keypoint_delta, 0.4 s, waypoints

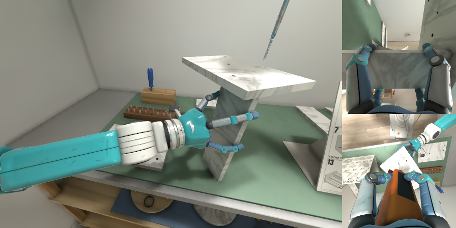R 168 -123 249, -1 100 -1, -44 1 90, 36, tips 0 -25 122, 24 0 122, 0 25 122, -26 0 122. L 137 185 240, 95 1 32, -22 -71 67, 116, tips 0 68 123, 68 0 122, 0 -61 126, -60 0 126. Base. Head 22 35. Camera 392, 0 57 82, 100 0 0

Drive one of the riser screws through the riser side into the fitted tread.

R463499513497500516501499484t500534477i452505455m502452451r546507459 L500503499503507489496489512t500445497i452516499m494546496r569513481 B500500500
